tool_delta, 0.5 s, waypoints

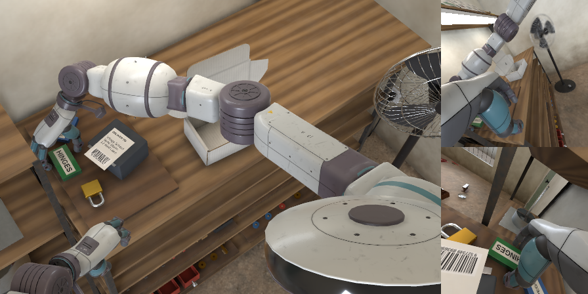R -374 1266 781, 3 100 -4, -82 1 -58, 72, tips 21 12 153, 30 104 155, 6 104 154. L -185 1166 459, 11 97 23, -44 26 -86, 45, tips 22 -26 153, 30 -90 155, 6 -91 154. Base. Camera 2158, 4 84 54, 100 -5 0

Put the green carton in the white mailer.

R515501502500496501499t500500500i500500500m500500500 L501499500500500500501t499500500m500500500
